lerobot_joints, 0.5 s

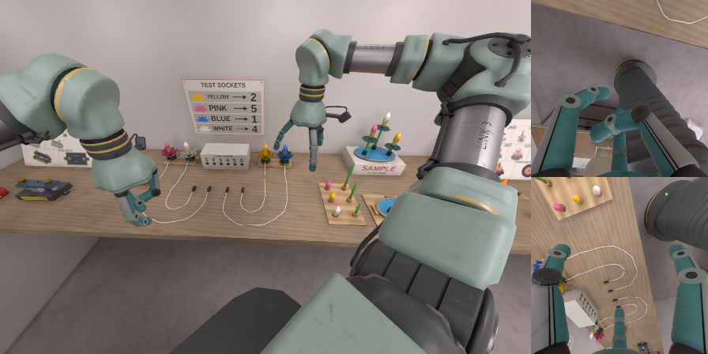R joints -16 116 25 106 -98 108 81, 380 -442 1193, 0 0 -100, 0 100 0, 142, tips 0 -82 147, 71 41 147, -71 41 147. L joints 106 9 -84 91 -116 121 -47, 450 -27 1173, 0 0 -100, 0 -100 0, 36, tips 0 -29 102, 21 -12 147, -21 -12 147. Torso joints 436. Base. Head -40 40. Camera 89 -55 1482, 59 -49 -64, -64 -77 0
{"right_j1.pos": -16.1, "right_j2.pos": 116.4, "right_j3.pos": 25.2, "right_j4.pos": 106.5, "right_j5.pos": -98.5, "right_j6.pos": 108.5, "right_j7.pos": 81.1, "right_grip.pos": 100, "right_thumb_x.pos": 0.0, "right_thumb_y.pos": -81.8, "right_thumb_z.pos": 146.7, "right_index_x.pos": 70.7, "right_index_y.pos": 40.8, "right_index_z.pos": 146.7, "right_middle_x.pos": -70.7, "right_middle_y.pos": 40.8, "right_middle_z.pos": 146.7, "left_j1.pos": 105.8, "left_j2.pos": 8.9, "left_j3.pos": -83.8, "left_j4.pos": 91.2, "left_j5.pos": -115.8, "left_j6.pos": 121.4, "left_j7.pos": -47.3, "left_grip.pos": 25, "left_thumb_x.pos": 0.0, "left_thumb_y.pos": -28.5, "left_thumb_z.pos": 102.4, "left_index_x.pos": 21.5, "left_index_y.pos": -12.5, "left_index_z.pos": 146.7, "left_middle_x.pos": -21.5, "left_middle_y.pos": -12.5, "left_middle_z.pos": 146.7, "t1.pos": 435.8, "forward.pos": 0.0, "left.pos": 0.0, "turn_left.pos": 0.0, "pan.pos": -39.7, "tilt.pos": 39.6}

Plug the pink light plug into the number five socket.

{"right_j1.pos": -15.8, "right_j2.pos": 116.2, "right_j3.pos": 25.0, "right_j4.pos": 106.4, "right_j5.pos": -98.6, "right_j6.pos": 108.6, "right_j7.pos": 80.9, "right_grip.pos": 100, "right_thumb_x.pos": 0.0, "right_thumb_y.pos": -81.8, "right_thumb_z.pos": 146.7, "right_index_x.pos": 70.7, "right_index_y.pos": 40.8, "right_index_z.pos": 146.8, "right_middle_x.pos": -70.7, "right_middle_y.pos": 40.8, "right_middle_z.pos": 146.8, "left_j1.pos": 105.8, "left_j2.pos": 8.7, "left_j3.pos": -83.8, "left_j4.pos": 91.1, "left_j5.pos": -115.8, "left_j6.pos": 121.4, "left_j7.pos": -47.2, "left_grip.pos": 25, "left_thumb_x.pos": 0.0, "left_thumb_y.pos": -28.2, "left_thumb_z.pos": 102.8, "left_index_x.pos": 20.9, "left_index_y.pos": -12.2, "left_index_z.pos": 146.4, "left_middle_x.pos": -20.9, "left_middle_y.pos": -12.2, "left_middle_z.pos": 146.4, "t1.pos": 435.8, "forward.pos": 126.3, "left.pos": 51.9, "turn_left.pos": -18.0, "pan.pos": -39.7, "tilt.pos": 39.6}
